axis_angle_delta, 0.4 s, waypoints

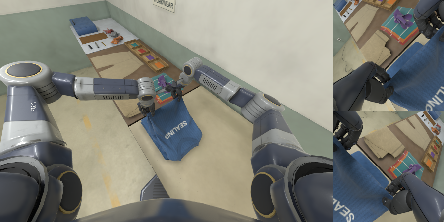R 564 -72 1033, -21 -22 -95, 66 68 -31, 3, tips 19 40 123, 20 59 125, 4 58 124, -13 54 122, -27 56 110. L 453 80 1032, -28 -14 -95, -86 -41 31, 4, tips 16 -41 122, 20 -60 125, 4 -59 125, -12 -54 122, -28 -56 109. Base. Head 0 54. Camera 107 0 1550, 58 0 -82, 0 -100 0

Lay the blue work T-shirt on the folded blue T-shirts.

right position: 0.4 0.3 -6.4; rotation: -0.67 0.74 0.02 0.4; gripper: 0.0; thumb: -0.2 1.4 -0.6; index: 0.0 -1.0 -0.4; middle: 0.0 -0.4 -0.2; ring: 0.0 0.0 0.0; little: 0.0 0.0 0.0
left position: 0.5 0.3 -6.4; rotation: -0.66 0.75 0.02 0.8; gripper: 0.0; thumb: 0.1 -1.3 -0.5; index: 0.0 1.0 -0.4; middle: 0.0 0.4 -0.2; ring: 0.0 0.1 0.0; little: 0.0 0.0 0.0
base: 0.0 0.0 0.0
head: 0.1 0.0
